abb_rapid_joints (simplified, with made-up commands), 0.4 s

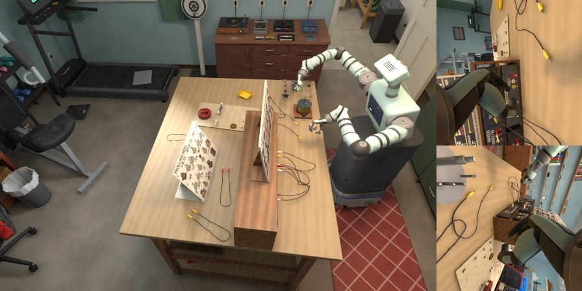R joints 80 93 -62 103 133 -43 -73, 593 -296 216, 70 -2 -72, 3 100 0, 10, tips 15 23 91, 14 55 92, 6 36 62. L joints 92 48 -69 123 78 -119 79, 528 88 156, 39 51 -77, -79 61 0, 10, tips 15 -24 91, 14 -56 92, 5 -37 62. Torso joints 172. Base. Camera 1112 1221 1413, 2 -65 -76, -100 4 -6
T_ROB_R: MoveAbsJ [79.8,93.0,-61.8,103.4,132.6,-42.5,-72.9], v10, fine, tool0;
T_ROB_R: g_MoveTo 10.3;
T_ROB_R: Set_thumb [14.5,23.0,90.7];
T_ROB_R: Set_index [14.3,55.4,92.0];
T_ROB_R: Set_middle [5.5,36.4,62.2];
T_ROB_L: MoveAbsJ [92.0,47.7,-68.9,122.6,78.3,-119.0,79.4], v10, fine, tool0;
T_ROB_L: g_MoveTo 9.8;
T_ROB_L: Set_thumb [14.8,-23.9,90.5];
T_ROB_L: Set_index [14.3,-55.9,92.2];
T_ROB_L: Set_middle [5.3,-36.9,62.0];
Set_torso [171.6];
Set_base [0.0,0.0,0.0];

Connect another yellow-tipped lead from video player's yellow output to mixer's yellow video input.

T_ROB_R: MoveAbsJ [79.8,93.1,-61.8,103.5,132.6,-42.5,-72.9], v10, fine, tool0;
T_ROB_R: Set_thumb [14.0,23.4,91.4];
T_ROB_R: Set_index [14.0,55.2,92.0];
T_ROB_R: Set_middle [5.5,36.4,62.3];
T_ROB_L: MoveAbsJ [97.9,37.1,-76.0,109.9,89.9,-132.5,102.7], v150, fine, tool0;
T_ROB_L: Set_thumb [14.7,-24.0,90.5];
T_ROB_L: Set_index [14.1,-55.8,92.1];
T_ROB_L: Set_middle [5.3,-36.9,62.2];
Set_base [-0.1,0.0,0.0];
